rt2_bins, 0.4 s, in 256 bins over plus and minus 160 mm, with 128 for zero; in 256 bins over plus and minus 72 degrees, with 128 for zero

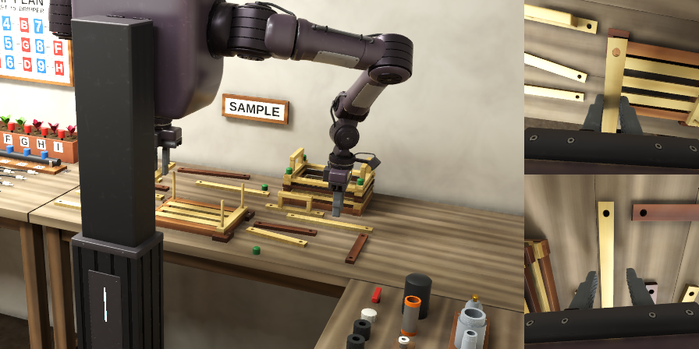R 405 -356 854, -1 0 -100, -99 -10 1, 41. L 279 114 931, 0 0 -100, 8 -100 0, 21. Base. Camera -1244 -744 1535, 89 33 -33, 36 -93 4

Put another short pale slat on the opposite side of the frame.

0 133 117 119 128 128 120 160 132 124 125 129 128 122 255 128 128 128
